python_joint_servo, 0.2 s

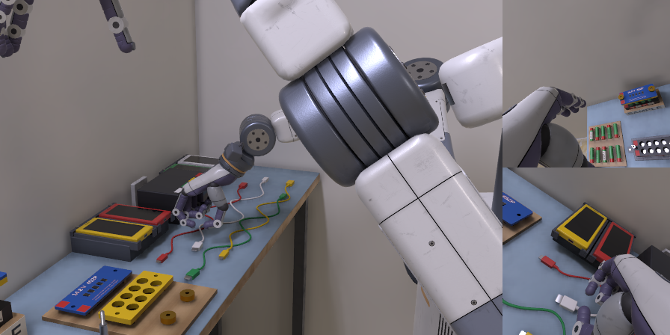R joints 30 119 -44 111 111 -35 19, 426 -523 832, 5 19 -98, 96 -26 0, 6, tips 18 32 106, 18 63 107, 6 43 75, -10 40 66, -21 39 59. L joints 143 -14 -85 20 94 -105 35, 529 -50 1260, 0 0 -100, -100 0 0, 96, tips 15 12 123, 21 -106 124, 4 -106 125, -13 -107 122, -28 -104 102. Torso joints 466. Base. Camera 364 593 1337, -3 -95 -32, -100 4 0
right.servo_j([0.532, 2.085, -0.762, 1.939, 1.934, -0.603, 0.331])
right.gripper.move(0.006)
right.move_thumb(0.018, 0.032, 0.106)
right.move_index(0.018, 0.063, 0.107)
right.move_middle(0.006, 0.043, 0.075)
right.move_ring(-0.010, 0.040, 0.066)
right.move_little(-0.021, 0.039, 0.059)
left.servo_j([2.497, -0.237, -1.483, 0.351, 1.647, -1.834, 0.612])
left.gripper.move(0.096)
left.move_thumb(0.015, 0.012, 0.123)
left.move_index(0.021, -0.106, 0.124)
left.move_middle(0.004, -0.106, 0.125)
left.move_ring(-0.013, -0.107, 0.122)
left.move_little(-0.028, -0.104, 0.102)
torso.move(0.466)
base.move(0.000, 0.000, 0.000)

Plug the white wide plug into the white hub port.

right.servo_j([0.528, 2.085, -0.763, 1.941, 1.928, -0.597, 0.337])
right.gripper.move(0.007)
right.move_middle(0.006, 0.043, 0.074)
right.move_ring(-0.010, 0.040, 0.065)
right.move_little(-0.022, 0.039, 0.059)
